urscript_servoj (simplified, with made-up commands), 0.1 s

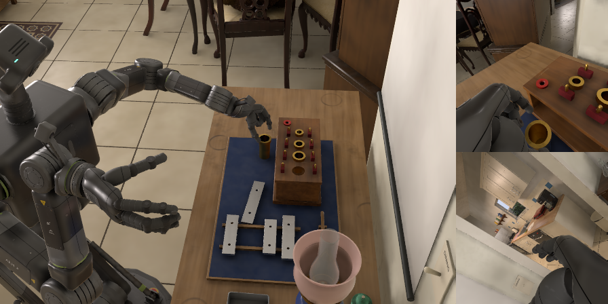R joints 75 6 -10 114 8 -97 106, 542 -138 629, 74 67 2, 67 -74 -7, 96, tips 15 -12 123, 21 106 124, 4 106 125, -13 107 122, -28 104 102. L joints -27 63 26 115 26 -78 109, 375 577 119, 44 -3 -90, -7 -100 0, 38, tips 15 -10 124, 15 -83 126, 7 -44 74, -10 -41 66, -21 -39 60. Torso joints 301. Base. Camera 932 -575 1233, -38 62 -68, 87 48 -5
right: servoj([1.3049, 0.1035, -0.1797, 1.9875, 0.1366, -1.6866, 1.8573])
right: rq_move(0)
right: set_thumb([0.015, -0.012, 0.123])
right: set_index([0.021, 0.106, 0.124])
right: set_middle([0.004, 0.106, 0.125])
right: set_ring([-0.013, 0.107, 0.122])
right: set_little([-0.028, 0.104, 0.102])
left: servoj([-0.4681, 1.1036, 0.4592, 2.0054, 0.4494, -1.3612, 1.8979])
left: rq_move(153)
left: set_thumb([0.015, -0.010, 0.124])
left: set_index([0.015, -0.083, 0.126])
left: set_middle([0.007, -0.044, 0.074])
left: set_ring([-0.010, -0.041, 0.066])
left: set_little([-0.021, -0.039, 0.060])
set_torso([0.301])
set_base([0.000, 0.000, 0.0000])

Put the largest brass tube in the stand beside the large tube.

left: servoj([-0.4645, 1.1032, 0.4490, 2.0011, 0.4457, -1.3569, 1.9017])
left: set_thumb([0.015, -0.010, 0.125])
left: set_middle([0.007, -0.044, 0.073])
left: set_ring([-0.010, -0.041, 0.065])
left: set_little([-0.021, -0.039, 0.059])
set_base([0.000, 0.000, -0.0004])
